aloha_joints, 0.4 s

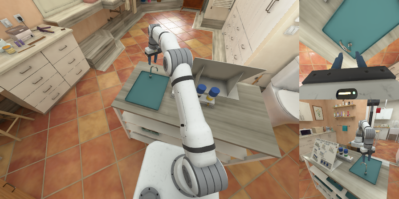R joints -27 57 44 2 77 -20, 708 341 1023, 0 4 -100, -73 69 3, 40. Torso joints 529. Camera -5 170 1551, 56 15 -81, 26 -96 0
[-0.474, 1.000, 0.772, 0.036, 1.348, -0.346, 0.36, 0.529]

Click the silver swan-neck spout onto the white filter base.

[-0.479, 1.019, 0.735, 0.036, 1.365, -0.406, 0.36, 0.529]
